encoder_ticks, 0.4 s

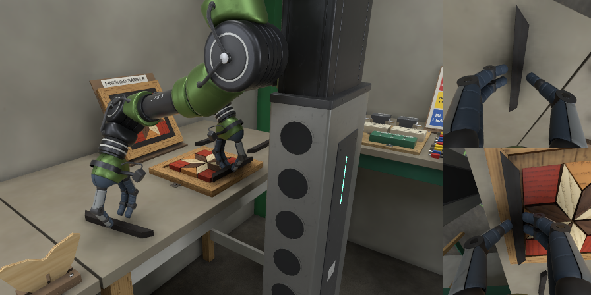R joints -40 -22 100 26 -109 42, 181 -79 47, 0 -1 -100, 100 -1 0, 15, tips 0 -16 145, 12 16 147, -12 16 147. L joints 1 -29 102 -39 -84 -70, 230 293 34, 0 0 -100, -22 98 0, 31, tips 0 24 145, 12 -24 147, -12 -24 146. Torso joints 838. Base. Camera -352 642 426, 58 -74 -34, -79 -61 -1
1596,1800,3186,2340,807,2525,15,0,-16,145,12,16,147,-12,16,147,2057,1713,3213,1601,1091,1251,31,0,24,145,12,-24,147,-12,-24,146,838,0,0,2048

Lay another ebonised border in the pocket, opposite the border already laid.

1607,1809,3179,2335,800,2515,0,0,-8,143,12,8,144,-12,8,144,2054,1721,3181,1600,1107,1268,30,0,24,146,12,-24,147,-12,-23,147,838,0,0,2048
